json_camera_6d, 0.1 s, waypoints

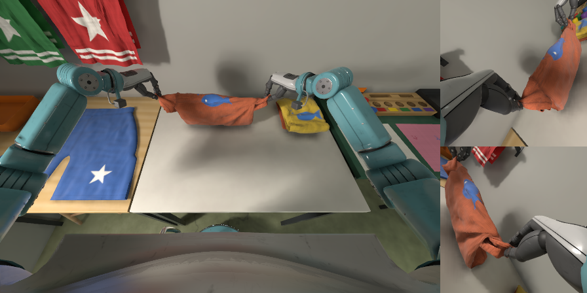R 189 -199 580, -19 26 95, -51 -85 13, 0, tips 16 37 125, 22 51 126, 7 51 126. L -239 -198 556, 19 25 95, -51 85 -13, 0, tips 15 -37 125, 21 -51 126, 4 -48 125. Base. Head 0 57. Camera 1345, 0 -54 -84
{"right": {"position": [0.189, -0.199, 0.580], "rotation": [-0.839, 0.458, -0.292, -0.509, -0.851, 0.128], "gripper": 0.000, "thumb": [0.016, 0.037, 0.125], "index": [0.022, 0.051, 0.126], "middle": [0.007, 0.051, 0.126]}, "left": {"position": [-0.239, -0.198, 0.556], "rotation": [0.842, 0.456, -0.290, -0.506, 0.853, -0.126], "gripper": 0.000, "thumb": [0.015, -0.037, 0.125], "index": [0.021, -0.051, 0.126], "middle": [0.004, -0.048, 0.125]}, "base": [0.000, 0.000, 0.000], "head": [0.000, 1.000]}

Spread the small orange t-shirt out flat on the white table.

{"right": {"position": [0.189, -0.149, 0.583], "rotation": [-0.830, 0.470, -0.300, -0.529, -0.835, 0.153], "gripper": 0.000, "thumb": [0.019, 0.073, 0.107], "index": [0.017, 0.025, 0.113], "middle": [0.005, 0.038, 0.119]}, "left": {"position": [-0.239, -0.143, 0.568], "rotation": [0.824, 0.478, -0.304, -0.542, 0.823, -0.172], "gripper": 0.000, "thumb": [0.020, -0.075, 0.107], "index": [0.019, -0.028, 0.114], "middle": [0.005, -0.037, 0.119]}, "base": [0.000, 0.000, 0.000], "head": [-0.003, 1.000]}
